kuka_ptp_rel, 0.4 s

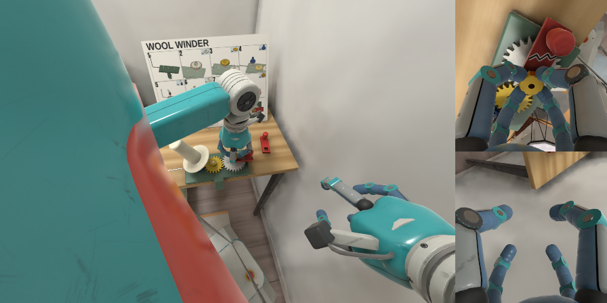R joints -4 2 -45 119 0 -74 43, 316 10 954, 46 46 -76, 88 -12 46, 56, tips 0 -35 123, 34 0 123, 0 34 123, -34 0 123. L joints -7 6 -9 104 5 -96 144, 296 264 816, -1 -1 -100, 71 -70 0, 19, tips 0 16 121, 15 0 121, 0 -16 121, -17 0 122. Torso joints 616. Base. Head 54 54. Camera 119 58 1206, 35 47 -81, 81 -59 0

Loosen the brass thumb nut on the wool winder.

R: PTP_REL {A1 -0.07, A2 0.09, A3 0.02, A4 -0.05, A5 0.05, A6 0.18, A7 -0.02}
R: GRIP(56.1)
L: PTP_REL {A1 0.23, A2 0.54, A3 -0.54, A4 0.18, A5 0.47, A6 -0.24, A7 0.73}
L: GRIP(4.7)
L: SET_thumb({thumb_x 0.0, thumb_y 21.7, thumb_z 22.0})
L: SET_index({index_x 26.7, index_y 0.0, index_z 35.8})
L: SET_middle({middle_x 0.0, middle_y -27.0, middle_z 36.0})
L: SET_ring({ring_x -27.9, ring_y 0.0, ring_z 36.9})
